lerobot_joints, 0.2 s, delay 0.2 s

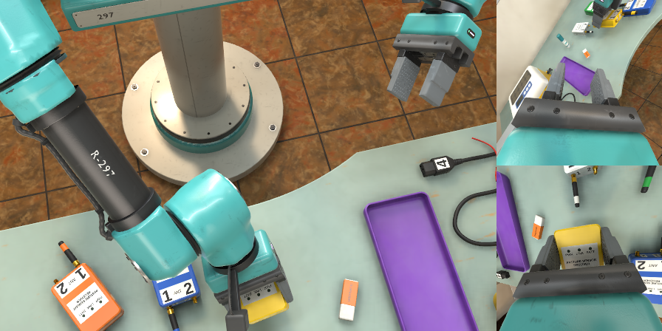R joints -10 56 81 151 -16 26, 763 10 79, 50 25 -83, 14 -97 -20, 65. L joints 20 19 120 100 41 -14, 558 270 224, 76 -56 -32, -61 -45 -66, 44. Camera 872 -30 883, -36 8 -93, 21 98 0
{"right_j1.pos": -9.6, "right_j2.pos": 55.7, "right_j3.pos": 81.0, "right_j4.pos": 150.7, "right_j5.pos": -16.1, "right_j6.pos": 25.8, "right_grip.pos": 69, "left_j1.pos": 19.8, "left_j2.pos": 19.4, "left_j3.pos": 119.7, "left_j4.pos": 99.7, "left_j5.pos": 41.2, "left_j6.pos": -14.4, "left_grip.pos": 47}

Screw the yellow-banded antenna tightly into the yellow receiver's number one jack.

{"right_j1.pos": -8.8, "right_j2.pos": 53.9, "right_j3.pos": 82.4, "right_j4.pos": 148.6, "right_j5.pos": -14.0, "right_j6.pos": 42.8, "right_grip.pos": 58, "left_j1.pos": 15.3, "left_j2.pos": 22.6, "left_j3.pos": 116.8, "left_j4.pos": 98.9, "left_j5.pos": 40.8, "left_j6.pos": -26.8, "left_grip.pos": 47}
